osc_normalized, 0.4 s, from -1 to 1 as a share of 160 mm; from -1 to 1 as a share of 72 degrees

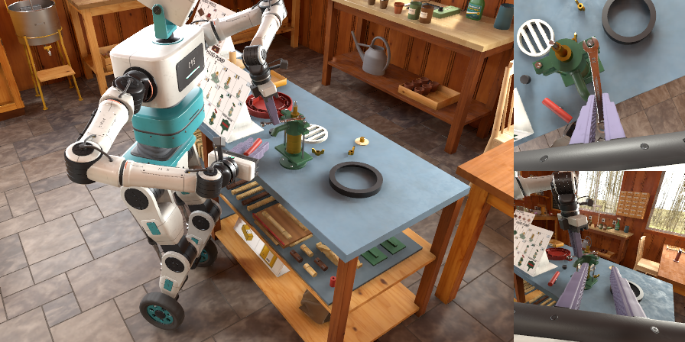R 443 -219 338, 16 98 -14, 99 -16 0, 40. L 406 91 246, 23 16 -96, 60 -80 0, 12. Base. Camera 785 -1251 1037, -26 77 -59, 95 31 -1

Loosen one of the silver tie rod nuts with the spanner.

[0.000, 0.000, 0.000, 0.000, 0.000, 0.000, 0.38, -0.014, -0.026, -0.143, 0.002, 0.002, -0.009, 1.00, 0.000, 0.000, 0.000]
